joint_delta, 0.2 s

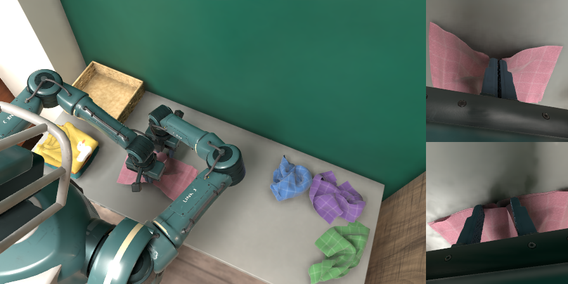R joints 90 20 -113 89 -87 69 66, 459 -70 810, -4 0 -100, 2 -100 0, 41. L joints 89 0 -105 99 87 -75 99, 334 -78 845, 0 0 -100, 0 100 0, 2. Torso joints 367. Base. Camera -14 -397 1911, 46 15 -88, 39 -92 5

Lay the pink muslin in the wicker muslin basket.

R484495493496491490504500 L500500500500500500500498 B500500500
